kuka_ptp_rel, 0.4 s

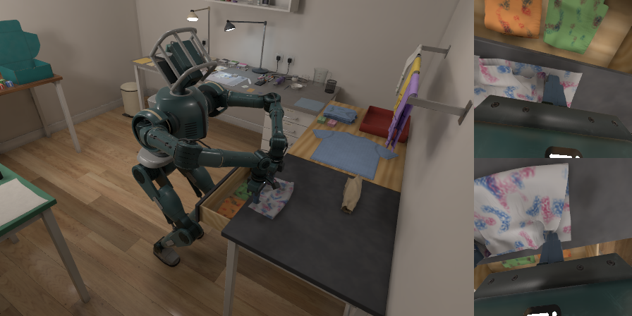R joints 103 23 -115 88 -77 71 59, 500 -97 782, 1 0 -100, 1 -100 0, 0. L joints 96 20 -104 85 97 -78 -117, 497 66 779, 0 0 -100, -1 100 0, 0. Torso joints 247. Base. Camera 826 -914 1592, -39 73 -57, 86 51 6

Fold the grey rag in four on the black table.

R: PTP_REL {A1 -0.58, A2 -0.23, A3 -0.20, A4 -0.30, A5 -0.36, A6 -0.45, A7 0.03}
L: PTP_REL {A1 -0.80, A2 -0.12, A3 -0.26, A4 -0.20, A5 -0.62, A6 0.60, A7 0.03}
